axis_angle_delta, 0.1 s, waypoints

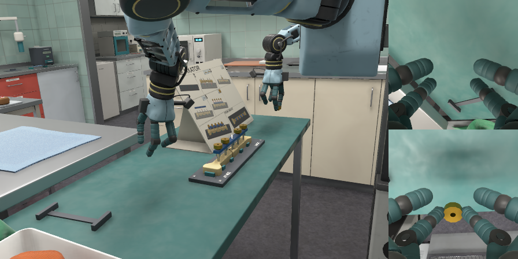R 295 -351 957, 1 0 -100, -4 -100 0, 37, tips 19 -26 111, 19 26 111, -19 17 133, -19 -18 133. L 441 214 971, 31 -2 -95, -81 52 -27, 36, tips 19 26 110, 19 -26 110, -19 -28 131, -19 29 131. Base. Camera -36 846 1239, 47 -84 -29, -88 -48 -5

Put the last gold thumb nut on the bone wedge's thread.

right position: 5.1 10.6 1.6; rotation: 0.00 0.01 1.00 46.9; gripper: 3.6; thumb: 0.0 0.0 0.0; index: 0.0 -0.1 0.0; middle: 0.0 -1.4 -0.4; ring: 0.0 1.4 -0.4
left position: 0.1 0.0 0.0; rotation: 0.88 0.47 0.05 0.3; thumb: 0.0 -0.1 0.0; index: 0.0 -0.1 0.0; middle: 0.0 0.0 0.0; ring: 0.0 0.0 0.0
base: 0.1 0.0 0.0
